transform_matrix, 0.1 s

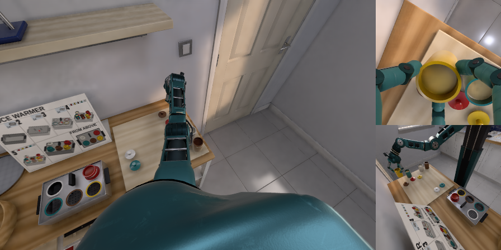R 706 -241 998, 22 -9 -97, -97 0 -23, 50, tips 0 -33 152, 29 17 152, -29 16 152. Base. Camera 96 -33 1606, 52 -26 -82, -45 -89 0
matrix: -0.021 -0.974 0.224 0.706 -0.996 0.002 -0.085 -0.241 0.083 -0.225 -0.971 0.998; gripper: 0.050; thumb: 0.000 -0.033 0.152; index: 0.029 0.017 0.152; middle: -0.029 0.016 0.152
base: 0.000 0.000 0.000

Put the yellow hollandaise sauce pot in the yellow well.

matrix: 0.000 -0.974 0.226 0.701 -0.997 -0.019 -0.080 -0.229 0.083 -0.225 -0.971 1.001; gripper: 0.035; thumb: 0.000 -0.004 0.139; index: -0.004 -0.003 0.132; middle: 0.004 -0.003 0.133
base: 0.000 0.000 0.001
